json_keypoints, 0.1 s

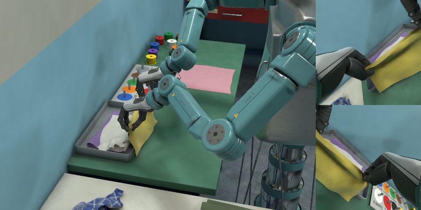R 526 -85 102, 17 -2 -98, 98 -5 17, 0, tips 14 37 124, 21 43 123, 4 48 125. L 530 105 96, 17 -1 -98, -98 5 -17, 0, tips 17 -41 122, 21 -55 125, 5 -55 124. Base. Camera 229 1361 917, 15 -86 -49, -98 -18 2
{"right": {"points": [504.8, -82.6, 220.5, 515.8, -84.3, 100.6, 535.5, -85.3, 104.1], "thumb": [13.9, 37.1, 124.3], "index": [20.9, 43.4, 123.2], "middle": [4.0, 48.1, 125.4]}, "left": {"points": [509.3, 106.4, 214.2, 520.1, 105.2, 94.3, 539.8, 104.2, 97.8], "thumb": [16.6, -41.0, 122.4], "index": [21.2, -55.0, 125.0], "middle": [4.6, -54.6, 124.2]}, "base": [0.0, 0.0, 0.000]}

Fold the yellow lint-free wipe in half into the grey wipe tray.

{"right": {"points": [521.6, -82.7, 212.3, 532.8, -84.3, 92.4, 552.6, -85.3, 95.9], "thumb": [17.2, 58.9, 115.7], "index": [19.6, 33.4, 118.4], "middle": [4.8, 40.2, 121.0]}, "left": {"points": [524.8, 105.3, 205.7, 535.8, 103.9, 85.8, 555.5, 102.9, 89.3], "thumb": [17.3, -55.1, 116.9], "index": [20.3, -43.5, 120.5], "middle": [4.1, -50.3, 121.8]}, "base": [0.0, 0.1, 0.000]}
